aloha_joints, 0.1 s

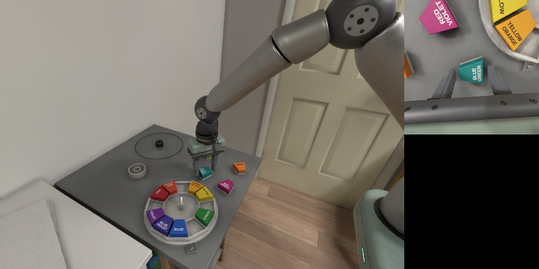R joints -12 41 -10 96 9 44 35, 590 45 848, 0 0 -100, 61 79 0, 54. Torso joints 494. Base. Camera 353 525 1302, 40 -76 -51, -88 -48 3
[-0.203, 0.720, -0.168, 1.674, 0.160, 0.760, 0.616, 0.49, 0.494, 0.000, 0.000, 0.000]

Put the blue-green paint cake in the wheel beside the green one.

[-0.203, 0.726, -0.166, 1.676, 0.162, 0.751, 0.615, 0.49, 0.494, 0.000, 0.000, 0.000]
